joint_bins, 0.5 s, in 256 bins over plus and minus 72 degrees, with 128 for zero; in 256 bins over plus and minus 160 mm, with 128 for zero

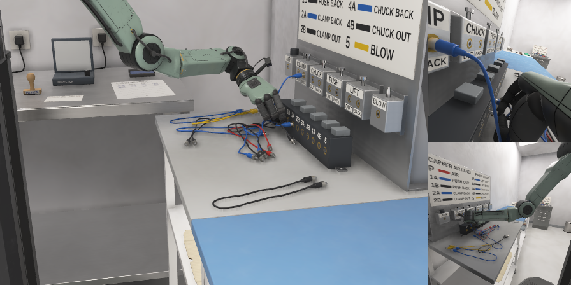R joints -30 29 57 -56 -94 128, 682 112 38, 42 -23 -88, -3 -97 24, 0, tips 17 43 129, 25 66 132, 8 54 75, -14 52 67. Torso joints 744. Base. Camera 219 -1326 477, 17 93 -32, 98 -18 -1

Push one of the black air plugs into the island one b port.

129 131 122 128 130 130 0 128 128 128 128 128 128 128 128 128 128 128 128 128 128 128 128
